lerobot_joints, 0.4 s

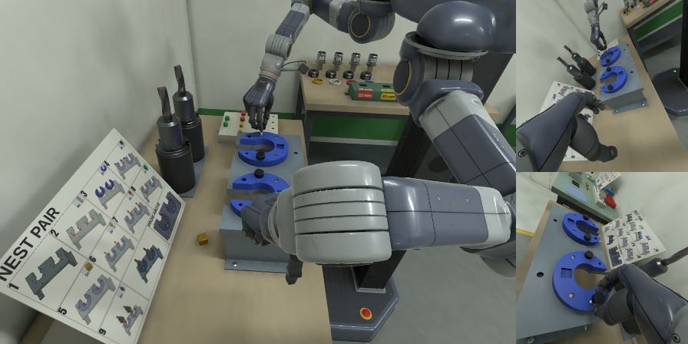R joints 49 92 -109 117 76 -35 14, 389 -63 188, -2 3 -100, 50 86 2, 18, tips 16 28 124, 23 62 125, 7 61 125, -10 43 56, -22 42 51. L joints 91 77 -64 76 109 -108 -79, 345 478 291, 0 0 -100, -34 94 0, 73, tips 14 -3 124, 24 -90 125, 6 -91 125, -10 -40 66, -21 -39 60. Torso joints 623. Base. Camera 379 738 656, 1 -77 -64, -100 -5 3
{"right_j1.pos": 49.4, "right_j2.pos": 92.0, "right_j3.pos": -108.6, "right_j4.pos": 117.3, "right_j5.pos": 75.9, "right_j6.pos": -34.9, "right_j7.pos": 13.8, "right_grip.pos": 19, "right_thumb_x.pos": 15.6, "right_thumb_y.pos": 28.3, "right_thumb_z.pos": 124.4, "right_index_x.pos": 23.3, "right_index_y.pos": 61.7, "right_index_z.pos": 125.5, "right_middle_x.pos": 6.6, "right_middle_y.pos": 61.3, "right_middle_z.pos": 124.8, "right_ring_x.pos": -10.0, "right_ring_y.pos": 42.8, "right_ring_z.pos": 55.6, "right_little_x.pos": -22.0, "right_little_y.pos": 41.7, "right_little_z.pos": 50.6, "left_j1.pos": 91.4, "left_j2.pos": 76.7, "left_j3.pos": -64.1, "left_j4.pos": 75.6, "left_j5.pos": 108.8, "left_j6.pos": -108.1, "left_j7.pos": -79.2, "left_grip.pos": 76, "left_thumb_x.pos": 14.4, "left_thumb_y.pos": -3.1, "left_thumb_z.pos": 124.4, "left_index_x.pos": 23.8, "left_index_y.pos": -90.5, "left_index_z.pos": 125.4, "left_middle_x.pos": 6.3, "left_middle_y.pos": -90.7, "left_middle_z.pos": 125.4, "left_ring_x.pos": -9.7, "left_ring_y.pos": -40.4, "left_ring_z.pos": 66.1, "left_little_x.pos": -21.0, "left_little_y.pos": -38.8, "left_little_z.pos": 59.6, "t1.pos": 623.2, "forward.pos": 0.0, "left.pos": 0.0, "turn_left.pos": 0.0}

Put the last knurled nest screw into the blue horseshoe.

{"right_j1.pos": 49.4, "right_j2.pos": 88.7, "right_j3.pos": -110.6, "right_j4.pos": 117.1, "right_j5.pos": 68.9, "right_j6.pos": -35.2, "right_j7.pos": 18.7, "right_grip.pos": 4, "right_thumb_x.pos": 18.0, "right_thumb_y.pos": 47.8, "right_thumb_z.pos": 118.8, "right_index_x.pos": 21.4, "right_index_y.pos": 49.9, "right_index_z.pos": 121.5, "right_middle_x.pos": 5.8, "right_middle_y.pos": 52.7, "right_middle_z.pos": 121.0, "right_ring_x.pos": -10.1, "right_ring_y.pos": 43.0, "right_ring_z.pos": 55.5, "right_little_x.pos": -21.3, "right_little_y.pos": 40.9, "right_little_z.pos": 51.3, "left_j1.pos": 91.4, "left_j2.pos": 76.7, "left_j3.pos": -64.1, "left_j4.pos": 75.6, "left_j5.pos": 108.8, "left_j6.pos": -108.1, "left_j7.pos": -79.3, "left_grip.pos": 76, "left_thumb_x.pos": 14.5, "left_thumb_y.pos": -3.2, "left_thumb_z.pos": 124.4, "left_index_x.pos": 23.9, "left_index_y.pos": -91.1, "left_index_z.pos": 125.5, "left_middle_x.pos": 6.4, "left_middle_y.pos": -90.5, "left_middle_z.pos": 125.3, "left_ring_x.pos": -9.8, "left_ring_y.pos": -40.7, "left_ring_z.pos": 66.0, "left_little_x.pos": -20.8, "left_little_y.pos": -38.8, "left_little_z.pos": 59.6, "t1.pos": 623.2, "forward.pos": 0.0, "left.pos": 0.1, "turn_left.pos": 0.0}
